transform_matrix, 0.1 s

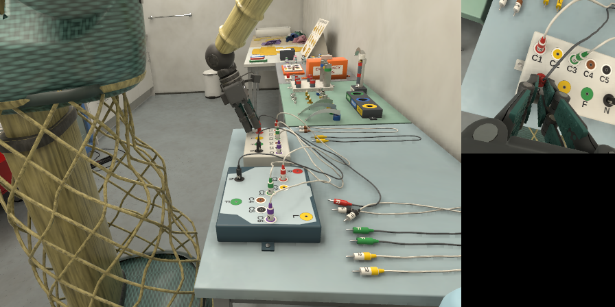R 473 27 72, 36 -9 -93, -24 -97 0, 11. Base. Camera 290 -896 424, 10 90 -43, 99 -15 -7
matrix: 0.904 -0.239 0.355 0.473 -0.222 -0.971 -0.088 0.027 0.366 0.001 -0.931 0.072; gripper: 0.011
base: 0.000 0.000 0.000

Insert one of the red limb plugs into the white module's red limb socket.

matrix: 0.909 -0.237 0.342 0.474 -0.222 -0.971 -0.084 0.027 0.353 0.001 -0.936 0.062; gripper: 0.000
